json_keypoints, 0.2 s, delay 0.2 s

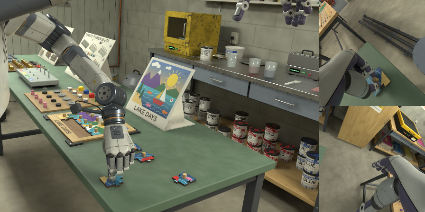R 607 -14 469, 0 0 -100, 100 0 0, 96, tips 15 -12 123, 21 106 124, 4 106 125, -13 107 122, -28 104 102. L 350 195 22, 0 0 -100, -9 100 0, 4, tips 15 -31 125, 16 -57 126, 6 -44 74, -10 -41 66, -21 -39 59. Camera 247 -568 478, 27 91 -31, 96 -26 7
{"right": {"points": [606.9, -13.8, 588.6, 548.9, -13.7, 468.6, 664.9, -13.7, 468.6], "thumb": [15.0, -12.0, 123.1], "index": [21.1, 105.6, 124.2], "middle": [4.0, 106.3, 125.3], "ring": [-12.5, 106.7, 121.6], "little": [-28.1, 104.4, 102.2]}, "left": {"points": [349.9, 195.6, 141.6, 348.8, 207.3, 21.5, 351.0, 183.1, 21.6], "thumb": [14.9, -31.1, 124.6], "index": [16.1, -57.1, 126.3], "middle": [6.1, -43.5, 74.0], "ring": [-10.0, -40.5, 65.7], "little": [-21.5, -39.2, 59.2]}}

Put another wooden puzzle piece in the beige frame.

{"right": {"points": [607.3, -13.4, 588.5, 549.2, -13.4, 468.6, 665.2, -13.4, 468.5]}, "left": {"points": [342.3, 227.0, 176.4, 341.4, 236.9, 56.4, 343.3, 217.0, 56.4], "thumb": [16.2, -43.7, 121.2], "index": [17.9, -45.8, 122.7], "middle": [6.1, -43.5, 71.5], "ring": [-10.0, -40.5, 63.2], "little": [-21.0, -39.3, 56.7]}}
